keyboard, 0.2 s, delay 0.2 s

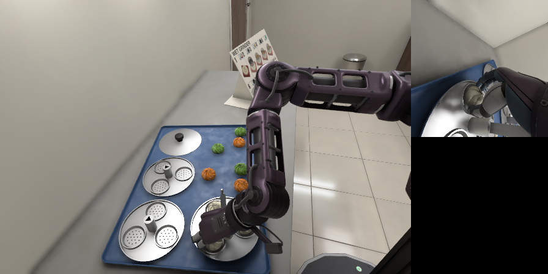R -28 514 264, -10 95 29, -97 -3 -25, 41, tips 12 13 104, 20 67 105, 5 66 105, -8 35 52, -18 34 47. Base. Camera 555, -6 61 79, 100 9 0

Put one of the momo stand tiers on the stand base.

> a5 r19 s5 k3 e3 l1
